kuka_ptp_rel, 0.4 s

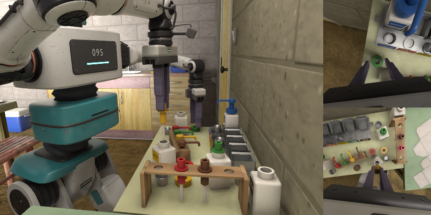R joints 110 12 -89 101 110 -91 90, 358 15 213, 0 0 -100, 0 -100 0, 19. L joints 90 92 -101 121 -96 81 -114, 323 424 38, 0 0 -100, 60 -80 0, 60. Torso joints 327. Base. Camera 649 -574 359, -44 87 -23, 90 44 -3

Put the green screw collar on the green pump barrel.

R: PTP_REL {A1 -4.67, A2 0.16, A3 -3.76, A4 3.16, A5 -5.52, A6 4.34, A7 1.80}
R: GRIP(10.8)
L: PTP_REL {A1 -2.29, A2 -0.83, A3 -1.53, A4 -0.62, A5 -1.84, A6 -3.35, A7 0.57}
